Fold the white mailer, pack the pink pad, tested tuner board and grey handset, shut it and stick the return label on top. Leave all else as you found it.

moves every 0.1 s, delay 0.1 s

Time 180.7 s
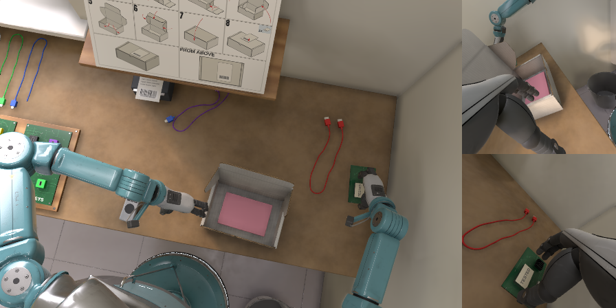C577 R599799298501600501512499599072t515503624i521591626m504590625e567746209 L464789282499599483400500506096t515511623i521395624m504395626e374730309

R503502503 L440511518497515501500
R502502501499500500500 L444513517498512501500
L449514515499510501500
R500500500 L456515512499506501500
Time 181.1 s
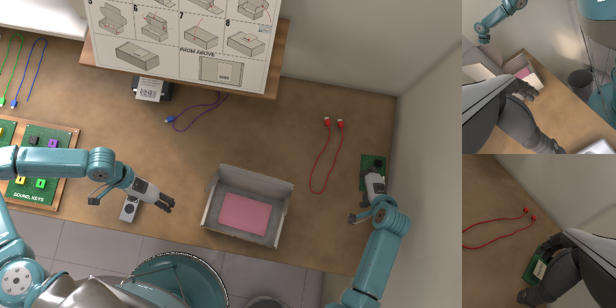C577 R600800299500600500512500599072t515503624i521591626m504590625e565745212 L440794289495598481403500526096t515511623i521395624m504395626e354726300

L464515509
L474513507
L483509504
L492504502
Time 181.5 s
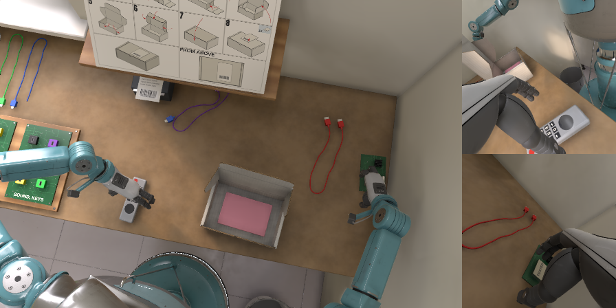C577 R600800299501600500512500599072t515503624i521591626m504590625e565745213 L426799293494598480404500530096t515511623i521395624m504395626e345725293

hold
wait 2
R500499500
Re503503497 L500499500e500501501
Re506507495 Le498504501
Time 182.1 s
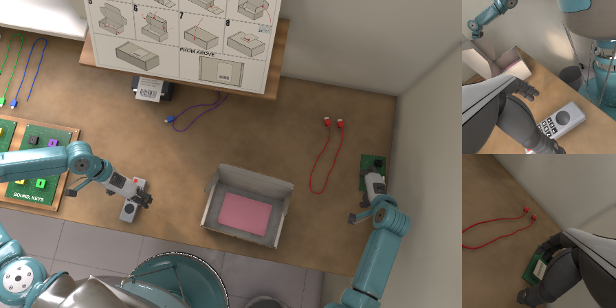C577 R600800299501600500512500599072t515503624i521591626m504590625e565745212 L425800293494598480404500530096t515511623i521395624m504395626e344725292

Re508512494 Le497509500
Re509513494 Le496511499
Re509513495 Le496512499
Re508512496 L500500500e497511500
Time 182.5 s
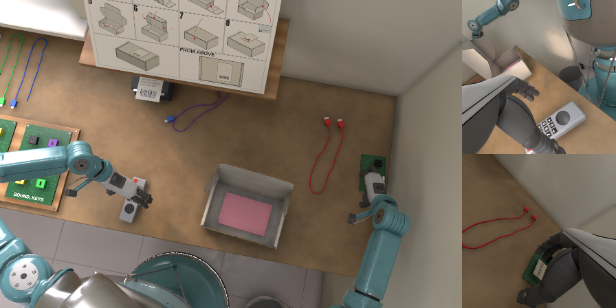C577 R600800299501600500512500599072t515503624i521591626m504590625e569749210 L425800293494598480404500529096t515511623i521395624m504395626e342728292

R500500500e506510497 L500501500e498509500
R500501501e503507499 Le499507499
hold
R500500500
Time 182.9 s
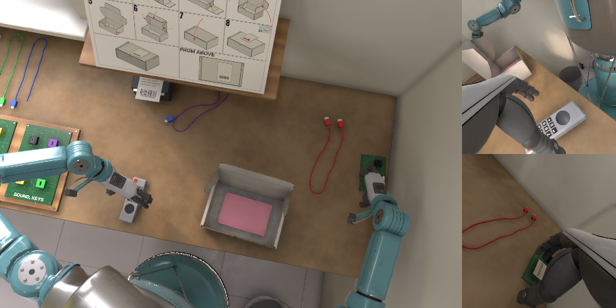C577 R600800299501600500512500599072t515503624i521591626m504590625e571754209 L425800293494598480404500530096t515511623i521395624m504395626e341732292

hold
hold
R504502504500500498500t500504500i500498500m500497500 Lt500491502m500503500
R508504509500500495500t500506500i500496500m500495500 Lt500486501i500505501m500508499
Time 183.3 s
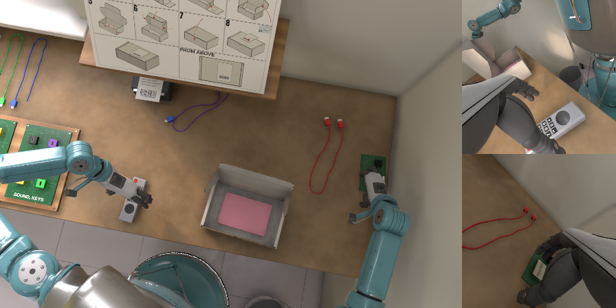C577 R600800299501600500512500599072t515503624i521591626m504590625e571753209 L425800293494598480404500530096t515511623i521395624m504395626e341732292

R514506516499500491500m500495500 Lt500485501i500508501m500511500
R518509521498500489500i500496500 Lt500495500i500510501m500512500
R517512521499500489500t500503500i500499500m500499500 Lt500496500i500512500m500505500
R513516516499499491500t500509500i500496500m500498500 Li500505500m500505500
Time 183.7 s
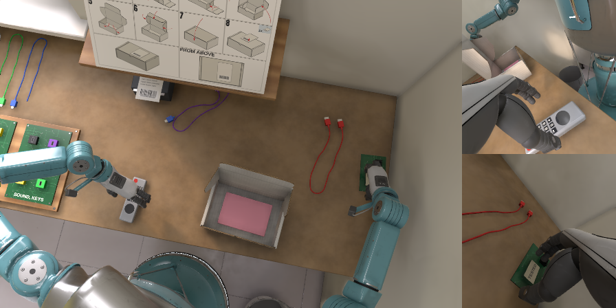C577 R606802305511599499512500599062t516509624i521587626m504585625e568752218 L425800293494598480404500530077t516496624i521403625m504406625e341732292

R508515509499499494500t499500500i500498500m500499500 Li500505500m500504500
R503512504i500499500 Lt500495500i500502500m500502500
R501511501m500501500 Lt499499500m500502500
R500511500t500498500 Li500501500
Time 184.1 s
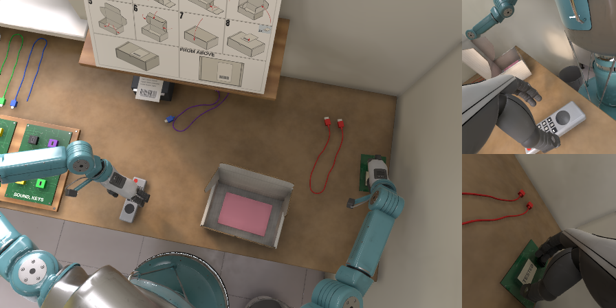C577 R610808310520598497511500599057t515511624i521584626m504584625e564752226 L425800293494598480404500530067t516493624i521411625m504411625e341732292

R500510499
R500508500 Lt500501500
hold
hold
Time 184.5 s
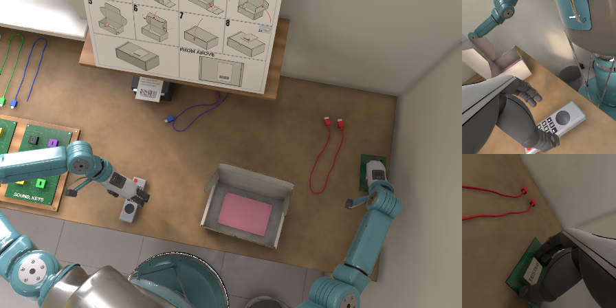C577 R610811310520598498511500599059t515510624i521584626m504584625e563753227 L425800293494598480404500530066t515493624i521412625m504412625e341732292

hold
Rm500502501
Rt500503500i500498500m500498501
Rt500505500i500496500m500496501
Rt500505500i500496500m500496501
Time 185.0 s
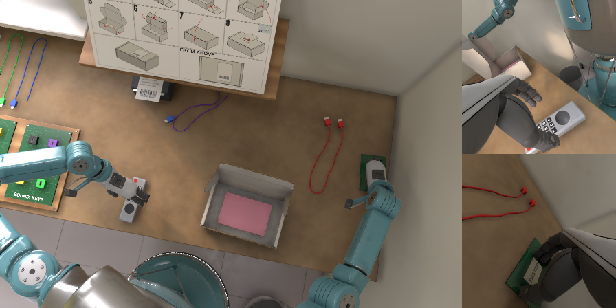C577 R610812310521598498511499599056t515511624i521583626m504582625e563753227 L425800293494598480404500530066t515493624i521412625m504412625e341732292

Rt500505500i500495500m500495500
Rt500504500i500495500m500495500
Rt500504500i500495500m500494500
Rt500499500i500495500m500495500
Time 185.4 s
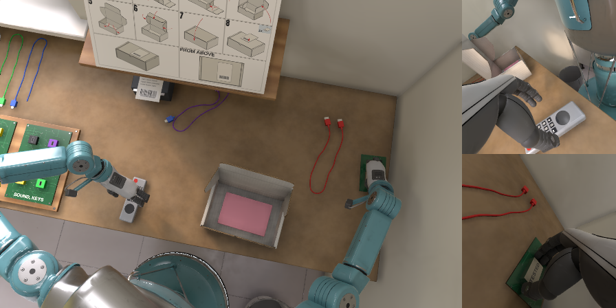C577 R610812310520598498511500599047t515516624i521580626m504576625e562753227 L425800293494598480404500530066t515493624i521412625m504412625e341732292

Ri500495500m500495500
Ri500494500m500499500
R500502499i500494500
Ri500494500
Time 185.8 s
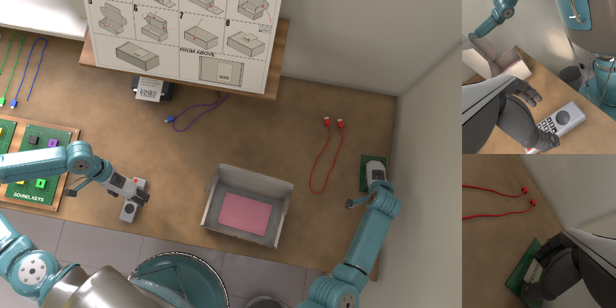C577 R610812310520598498511500599045t515514624i521575626m504572626e562753227 L425800293494598480404500530066t515493624i521412625m504412625e341732292

Ri500493500
Ri500493500
Rt500502500i500497499m500499499
Rt501508499i500496498m500497499
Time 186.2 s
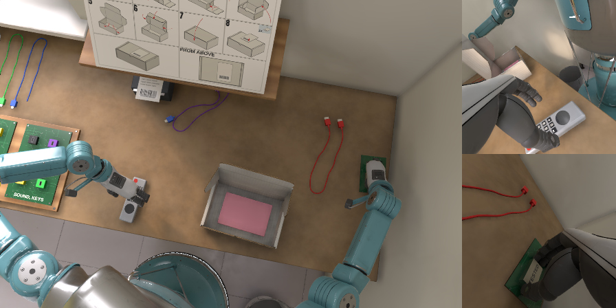C577 R610812310520598498511499599043t515513624i521570626m504573626e563753227 L425800293494598480404500530066t515493624i521412625m504412625e341732292

Rt501513499i500493498m500496499
R500501499t501516498i500490498m500496499
R500498500
R500493500m500496499
R499485498t501510499i500492499m500497500
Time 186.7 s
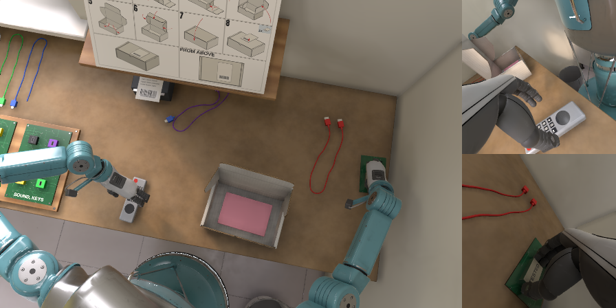C577 R610812310520598498511500599040t515515624i521570625m504571625e563753227 L425800293494598480404500530066t515493624i521412625m504412625e341732292

R498478495
R493475490m500497499
R487476488t501511499m500496499
R490485491t501513498i499491497
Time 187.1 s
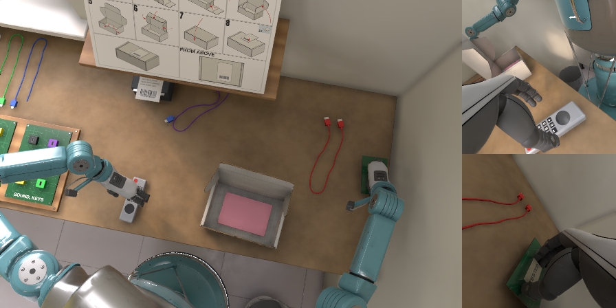C577 R608803307521598498511500599040t515515624i521570626m504571625e567753221 L425800293494598480404500530066t515493624i521412625m504412625e341732292

R496494497t501514498i499490497m500496499
hold
hold
R492497495500498500500
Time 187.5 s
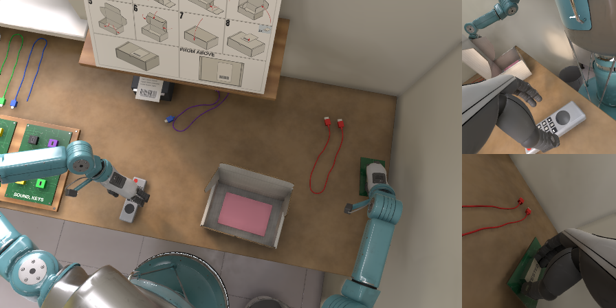C577 R606800306520598498511500599039t515515624i521570625m504570625e569753216 L425800293494598480404500529066t515493624i521412625m504412625e341732292

R482494488500494500500e508501477
R469491477501490500500e513500462
R457488468500486500500
R450486461500481500500
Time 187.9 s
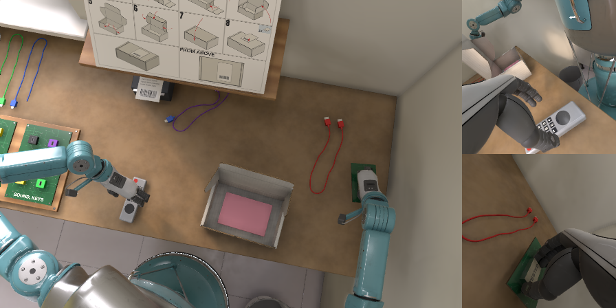C577 R596797299521598501501499600039t515515624i521570625m504570625e572753207 L425800293494598480404500530066t515493624i521412625m504412625e341732292

R448486458500477501500
R451489453499473501500
R453492450499470501500
R454493449499470501500
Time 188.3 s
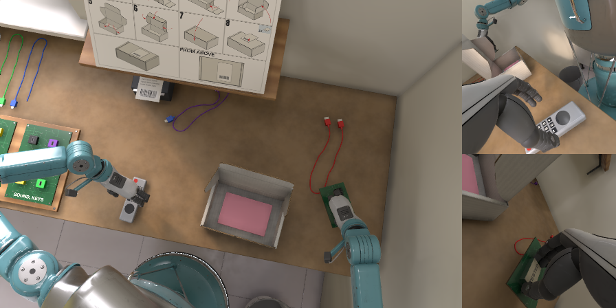C577 R576792281520598507467500594039t515515624i521570625m504570625e576749186 L425800293494598480404500530066t515493624i521412625m504412625e341732292

R453494452500471501500
R449496462500477501500
R445497472500484501500
R442499483
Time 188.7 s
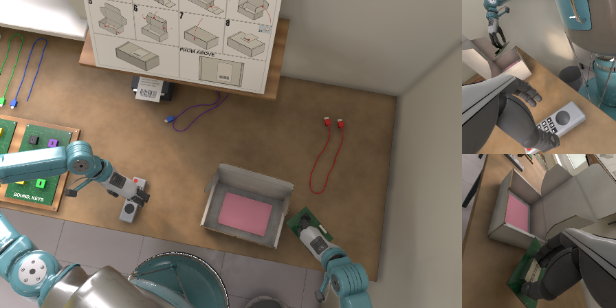C577 R555789263516598514435499576039t515515624i521570625m504570625e577740170 L425800293494598480404500529066t515493624i521412625m504412625e341732292

R441500493499500501500
R444500505499507501500
R450500516499514501500e496538543
R458500524500521501500
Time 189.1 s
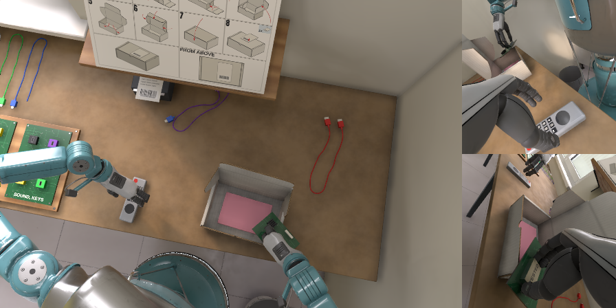C577 R531789261516598513437500578039t515515624i521570625m504570625e576745173 L425800293494598480404500530066t515493624i521412625m504412625e341732292

R465499528501526500500
R475499526501530500500
R486500523500533501500
R494504519500535501500
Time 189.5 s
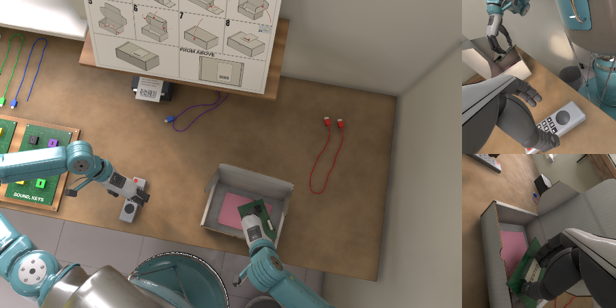C577 R518789271519598506472500596039t515515624i521570625m504570625e569763197 L425800293494598480404500530066t515493624i521412625m504412625e341732292

R499509515500535500500
R502517511500530499500
R504524507500523499500
R505528503500514500500
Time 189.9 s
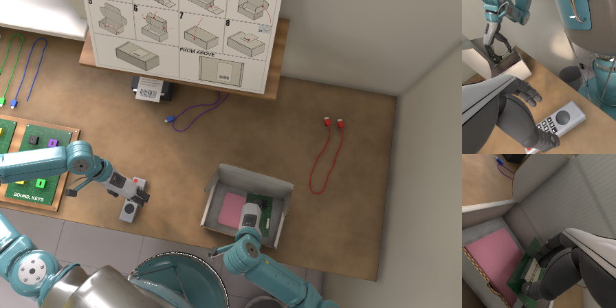C577 R517794277520598496518500598039t515515624i521570625m504570625e558773212 L425800293494598480404500530066t515493624i521412625m504412625e341732292

R506527500500506500500
R507523499t500510499i500493499m501498499
R506519498e505501489
R504513498500500500500e504499492
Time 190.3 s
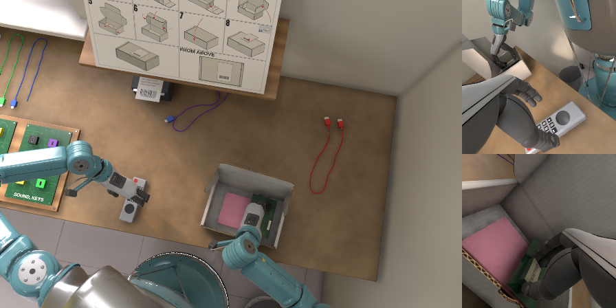C577 R520805277519598495527500596039t515516624i521571626m504570625e556777208 L425800293494598480404500530066t515493624i521412625m504412625e341732292

R504508499
hold
hold
R500502500t501513498i499492498
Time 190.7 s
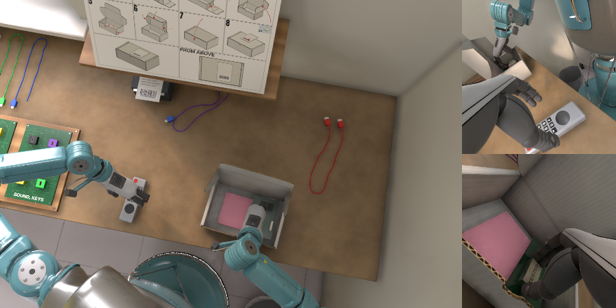C577 R521808277520598495527499596040t515515625i521570626m505569624e557776206 L425800293494598480404500530066t515493624i521412625m504412625e341732292

Rt501515498i499491498
Rt501512498i499493498 Lt500498500i500503500m500503500
Rt500504500i500498500m500499500 Lt500495500i500505500m500505500
Rt500499500i501501500m500500499 Li500505500m500505500
Rt500499500i501502500m500501500 Lt500498500i500502500m500501500
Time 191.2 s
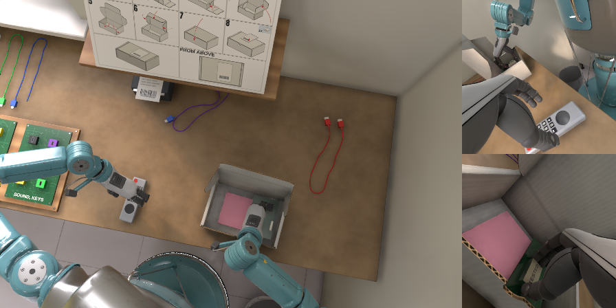C577 R521808277520598495527499596040t515514624i521570626m505570624e557777206 L425800293494598480404500530062t515492624i521415625m504415625e341732292

Rt500498500i500502500m500502500 Lt500494500i500504500m500502500
Rt500498500i500503500m500502500 Lt500499500i500501500m500501500
Rt500495500i500508500m500507500 Lt500495500i500504500m500503500
Rt500497500i500513500m500509501 Lt500501500i500499500m500501500
